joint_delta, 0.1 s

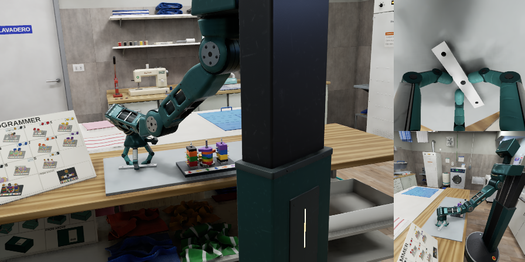R joints -7 46 52 -40 -105 -84, 600 -3 9, 1 0 -100, 12 99 0, 32, tips 0 -22 136, 23 13 136, -20 12 136. Torso joints 658. Base. Camera -602 658 473, 75 -61 -23, -64 -77 -5

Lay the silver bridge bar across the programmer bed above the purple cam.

R500501485502509507483t500501499i495497498m505497497
